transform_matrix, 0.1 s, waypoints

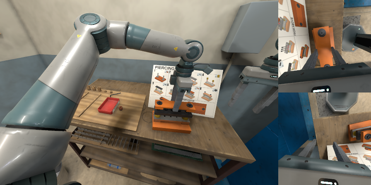R 590 -281 185, 0 0 -100, 11 99 0, 74. L 545 -2 144, 0 0 -100, -97 -25 0, 56. Base. Head 22 33. Camera 139 33 463, 77 31 -55, 37 -93 0
right matrix: -0.993 0.114 -0.002 0.590 0.114 0.993 -0.002 -0.281 0.001 -0.002 -1.000 0.185; gripper: 0.074
left matrix: 0.248 -0.969 -0.005 0.545 -0.969 -0.248 -0.001 -0.002 0.000 0.005 -1.000 0.144; gripper: 0.056
base: 0.000 0.000 0.000
head: 0.375 0.583

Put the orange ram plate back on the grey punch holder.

right matrix: -0.992 0.129 0.001 0.590 0.129 0.992 -0.003 -0.280 -0.001 -0.003 -1.000 0.185
left matrix: 0.248 -0.969 -0.004 0.545 -0.969 -0.248 0.000 -0.001 -0.001 0.004 -1.000 0.141; gripper: 0.046
base: 0.000 0.000 0.001
head: 0.373 0.584
